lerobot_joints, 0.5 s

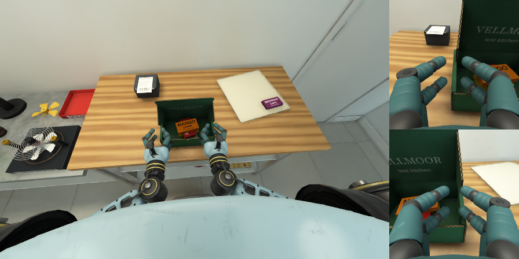R joints -13 33 -56 128 -67 -64 171, 393 -99 120, 97 -1 -23, -1 -100 -2, 15, tips 19 -14 131, 19 17 131, -19 16 131, -19 -15 131. L joints -13 36 -56 129 -67 -65 173, 391 111 119, 97 2 -23, 2 -100 2, 22, tips 19 19 131, 19 -19 131, -19 -19 131, -19 19 131. Torso joints 794. Base. Head -5 60. Camera 117 -7 617, 49 -4 -87, -9 -100 0
{"right_j1.pos": -12.6, "right_j2.pos": 33.0, "right_j3.pos": -55.9, "right_j4.pos": 127.7, "right_j5.pos": -66.8, "right_j6.pos": -64.2, "right_j7.pos": 170.9, "right_grip.pos": 13, "right_thumb_x.pos": 18.6, "right_thumb_y.pos": -14.4, "right_thumb_z.pos": 131.1, "right_index_x.pos": 18.6, "right_index_y.pos": 16.6, "right_index_z.pos": 130.7, "right_middle_x.pos": -18.6, "right_middle_y.pos": 15.7, "right_middle_z.pos": 130.7, "right_ring_x.pos": -18.6, "right_ring_y.pos": -15.1, "right_ring_z.pos": 130.9, "left_j1.pos": -13.0, "left_j2.pos": 35.6, "left_j3.pos": -55.7, "left_j4.pos": 128.8, "left_j5.pos": -66.6, "left_j6.pos": -65.0, "left_j7.pos": 172.6, "left_grip.pos": 20, "left_thumb_x.pos": 18.6, "left_thumb_y.pos": 18.6, "left_thumb_z.pos": 130.9, "left_index_x.pos": 18.6, "left_index_y.pos": -19.5, "left_index_z.pos": 131.4, "left_middle_x.pos": -18.6, "left_middle_y.pos": -18.8, "left_middle_z.pos": 130.9, "left_ring_x.pos": -18.6, "left_ring_y.pos": 18.9, "left_ring_z.pos": 130.9, "t1.pos": 794.1, "forward.pos": 0.0, "left.pos": 0.0, "turn_left.pos": 0.0, "pan.pos": -5.2, "tilt.pos": 60.3}

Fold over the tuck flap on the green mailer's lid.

{"right_j1.pos": -4.2, "right_j2.pos": 24.0, "right_j3.pos": -61.1, "right_j4.pos": 128.5, "right_j5.pos": -52.1, "right_j6.pos": -63.0, "right_j7.pos": 145.3, "right_grip.pos": 0, "right_thumb_x.pos": 18.5, "right_thumb_y.pos": -5.2, "right_thumb_z.pos": 131.1, "right_index_x.pos": 18.6, "right_index_y.pos": 9.5, "right_index_z.pos": 130.7, "right_middle_x.pos": -18.6, "right_middle_y.pos": 8.8, "right_middle_z.pos": 130.7, "right_ring_x.pos": -18.6, "right_ring_y.pos": -6.4, "right_ring_z.pos": 130.9, "left_j1.pos": -17.2, "left_j2.pos": 43.9, "left_j3.pos": -39.4, "left_j4.pos": 135.0, "left_j5.pos": -45.5, "left_j6.pos": -61.0, "left_j7.pos": 164.5, "left_grip.pos": 20, "left_thumb_x.pos": 18.6, "left_thumb_y.pos": 18.2, "left_thumb_z.pos": 131.0, "left_index_x.pos": 18.6, "left_index_y.pos": -19.5, "left_index_z.pos": 131.5, "left_middle_x.pos": -18.6, "left_middle_y.pos": -19.0, "left_middle_z.pos": 130.3, "left_ring_x.pos": -18.6, "left_ring_y.pos": 18.3, "left_ring_z.pos": 131.0, "t1.pos": 793.9, "forward.pos": 0.1, "left.pos": -0.1, "turn_left.pos": 0.0, "pan.pos": -5.2, "tilt.pos": 60.3}
